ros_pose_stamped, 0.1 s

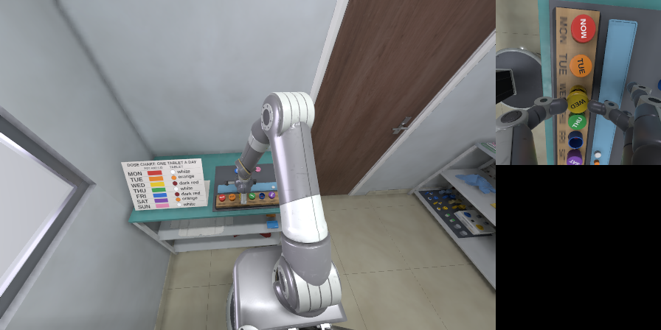R 519 133 75, 5 7 -100, 100 -3 5, 31, tips 0 -30 158, 30 95 177, 0 25 160, -30 95 176. Base. Camera 17 152 921, 65 -7 -76, -10 -100 0
pose: {position: {x: 0.5188, y: 0.1325, z: 0.0746}, orientation: {x: -0.716, y: -0.697, z: -0.043, w: 0.009}}
gripper: {position: 0.0314}
thumb: {thumb_x: 0.0000, thumb_y: -0.0296, thumb_z: 0.1583}
index: {index_x: 0.0303, index_y: 0.0948, index_z: 0.1766}
middle: {middle_x: 0.0000, middle_y: 0.0251, middle_z: 0.1604}
ring: {ring_x: -0.0303, ring_y: 0.0948, ring_z: 0.1762}
base: {forward: 0.0000, left: 0.0000, turn_left: 0.000}

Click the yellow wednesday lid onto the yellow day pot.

pose: {position: {x: 0.5204, y: 0.1301, z: 0.0658}, orientation: {x: -0.714, y: -0.691, z: -0.095, w: 0.058}}
gripper: {position: 0.0165}
thumb: {thumb_x: 0.0000, thumb_y: -0.0171, thumb_z: 0.1523}
index: {index_x: 0.0303, index_y: 0.0947, index_z: 0.1768}
middle: {middle_x: 0.0000, middle_y: 0.0057, middle_z: 0.1509}
ring: {ring_x: -0.0303, ring_y: 0.0955, ring_z: 0.1763}
base: {forward: 0.0003, left: 0.0000, turn_left: 0.000}
